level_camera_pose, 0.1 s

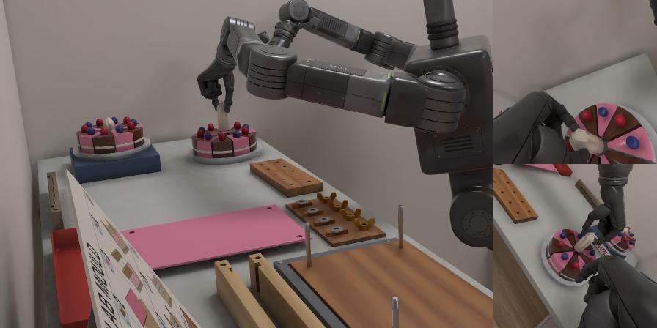R 58 324 1884, 0 100 0, -74 0 -67, 51, tips 15 1 124, 15 91 125, 7 43 74, -10 40 66, -21 39 60. L -90 344 1752, 0 100 0, 66 0 -75, 13, tips 15 -26 124, 16 -65 125, 6 -45 63, -10 -42 56, -22 -42 51. Base. Camera 1337, -2 28 96, 100 7 0
R514581721500600500426500433051t500500500i500500500m500500500r500500500l500500500 L478586688500600500566500425013t500500500i500500500m500500500r500500500l500500500 B500500500

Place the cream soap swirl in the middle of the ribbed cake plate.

Rr500500499l499500499 L478586688500600500566500425000t501487497i501511497r500501500
